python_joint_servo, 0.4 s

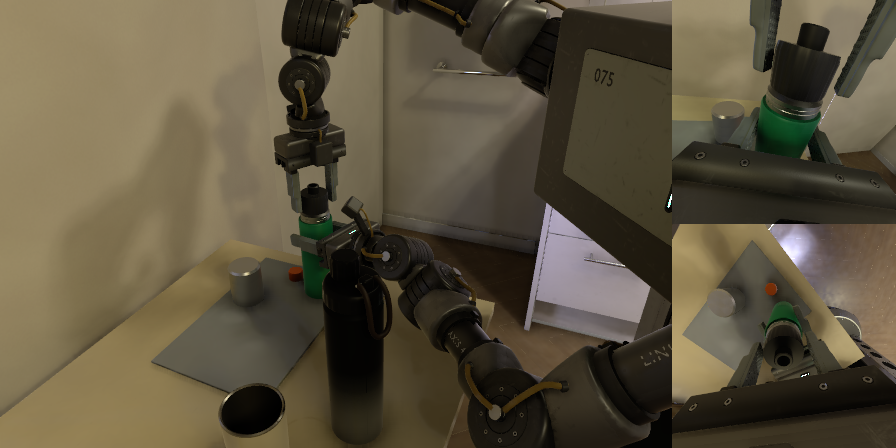R joints 121 42 -122 120 -70 15 50, 462 -307 200, 0 0 -100, -92 -40 0, 60. L joints 38 -12 -85 82 23 -32 -149, 471 -317 127, 60 -79 -13, -80 -61 0, 60. Torso joints 669. Base. Camera 541 475 580, -13 -87 -48, -98 17 -4
right.servo_j([2.107, 0.739, -2.127, 2.086, -1.229, 0.254, 0.869])
right.gripper.move(0.060)
left.servo_j([0.661, -0.217, -1.482, 1.424, 0.399, -0.552, -2.607])
left.gripper.move(0.060)
torso.move(0.669)
base.move(0.000, 0.000, 0.000)

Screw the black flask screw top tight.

right.servo_j([2.106, 0.742, -2.126, 2.082, -1.228, 0.258, 0.843])
right.gripper.move(0.039)
left.servo_j([0.662, -0.218, -1.483, 1.424, 0.398, -0.554, -2.609])
left.gripper.move(0.050)
